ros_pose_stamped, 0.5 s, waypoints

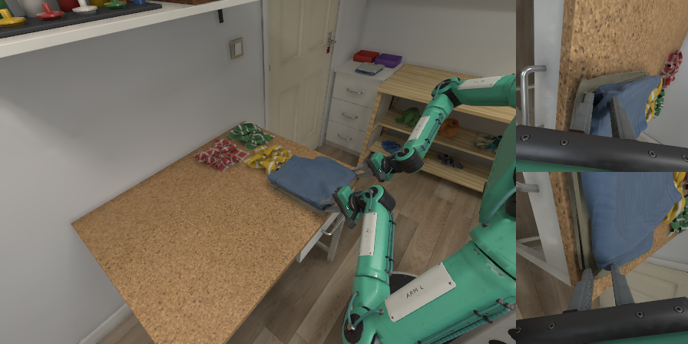R 479 -162 834, 74 0 -67, 67 11 74, 25. L 488 91 838, 75 2 -66, 66 2 75, 23. Base. Camera 244 697 1555, 52 -54 -66, -75 -66 -4
right_pose: {position: {x: 0.4787, y: -0.1624, z: 0.8339}, orientation: {x: 0.608, y: 0.682, z: 0.271, w: 0.301}}
right_gripper: {position: 0.0247}
left_pose: {position: {x: 0.4880, y: 0.0906, z: 0.8376}, orientation: {x: 0.635, y: 0.652, z: 0.296, w: 0.289}}
left_gripper: {position: 0.0231}
base: {forward: 0.0000, left: 0.0000, turn_left: 0.000}

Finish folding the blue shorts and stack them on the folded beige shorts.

right_pose: {position: {x: 0.4492, y: -0.1618, z: 0.8573}, orientation: {x: 0.608, y: 0.682, z: 0.271, w: 0.302}}
right_gripper: {position: 0.0337}
left_pose: {position: {x: 0.4554, y: 0.0908, z: 0.8540}, orientation: {x: 0.639, y: 0.653, z: 0.292, w: 0.282}}
left_gripper: {position: 0.0329}
base: {forward: -0.0001, left: -0.0005, turn_left: 0.000}
